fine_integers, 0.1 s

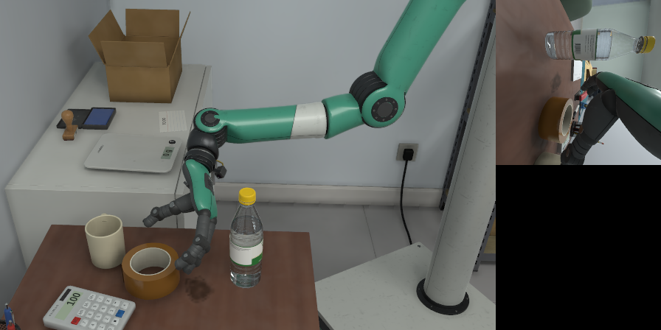R 735 -24 84, 81 10 -57, -9 99 5, 119, tips 22 -26 145, 30 141 146, 6 142 148. Camera 982 764 785, -40 -74 -54, -88 47 2
73511,-2444,8353,-643,21799,1082,11900,2151,-2586,14505,2998,14128,14616,573,14211,14763

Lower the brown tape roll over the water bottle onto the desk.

73932,-2284,7161,-630,21807,1091,11900,2157,-2589,14503,2991,14109,14606,569,14231,14759
